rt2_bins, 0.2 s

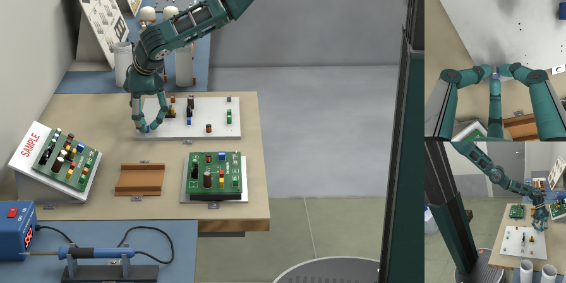R 556 81 22, 0 0 -100, -75 67 0, 15, tips 0 -16 152, 14 8 153, -14 8 152. Base. Camera 115 1656 749, 15 -89 -43, -99 -16 -2

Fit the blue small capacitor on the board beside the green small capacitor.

0 128 128 128 128 128 128 242 128 131 128 126 126 128 131 127 128 128 128 128
